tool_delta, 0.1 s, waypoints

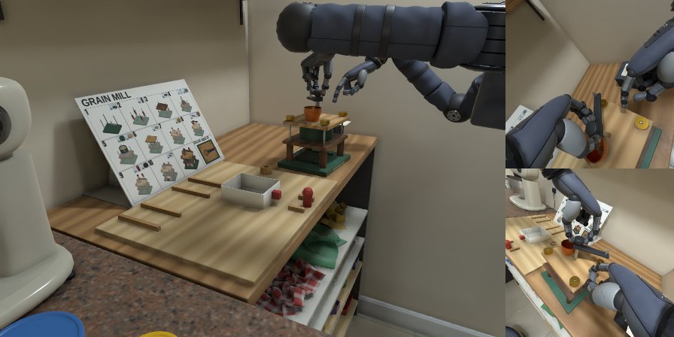R 329 214 1188, -6 94 -33, -99 0 16, 0, tips 32 78 95, 29 109 122, 5 40 64, -10 37 59, -22 37 54. L 201 170 1128, 0 100 0, 45 0 -90, 26, tips 16 -27 124, 23 -67 125, 5 -68 125, -10 -43 56, -22 -42 51. Camera 1308, 0 35 94, 100 1 0

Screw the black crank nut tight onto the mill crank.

R499500500499500501500t501500500i500501500m500500500r500500500l500500500 L500499500500500446498t500498500i500501500m500501500r500501504l501501504
